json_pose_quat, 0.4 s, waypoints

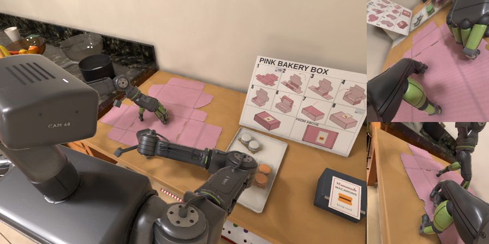R 382 116 2, 14 13 -98, 74 65 19, 29, tips 15 17 107, 16 78 107, 6 44 74, -10 40 66, -21 39 60. L 531 161 16, 3 -3 -100, -18 98 -3, 96, tips 14 10 123, 21 -106 124, 5 -100 126, -13 -107 122, -28 -104 102. Base. Camera -79 -309 714, 64 33 -69, 40 -92 -7
{"right": {"position": [0.382, 0.116, 0.002], "rotation": [0.037, 0.411, 0.906, 0.090], "gripper": 0.029, "thumb": [0.015, 0.017, 0.107], "index": [0.016, 0.078, 0.107], "middle": [0.006, 0.044, 0.074], "ring": [-0.010, 0.040, 0.066], "little": [-0.021, 0.039, 0.060]}, "left": {"position": [0.531, 0.161, 0.016], "rotation": [0.015, -0.093, 0.995, -0.016], "gripper": 0.096, "thumb": [0.014, 0.010, 0.123], "index": [0.021, -0.106, 0.124], "middle": [0.005, -0.100, 0.126], "ring": [-0.013, -0.107, 0.122], "little": [-0.028, -0.104, 0.102]}, "base": [0.000, 0.000, 0.000]}

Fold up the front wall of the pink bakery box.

{"right": {"position": [0.402, 0.116, 0.001], "rotation": [0.057, 0.408, 0.905, 0.101], "gripper": 0.030, "thumb": [0.017, 0.015, 0.107], "index": [0.015, 0.078, 0.107]}, "left": {"position": [0.524, 0.164, -0.002], "rotation": [0.003, -0.089, 0.996, 0.002], "thumb": [0.016, 0.008, 0.123], "middle": [0.005, -0.107, 0.127]}}
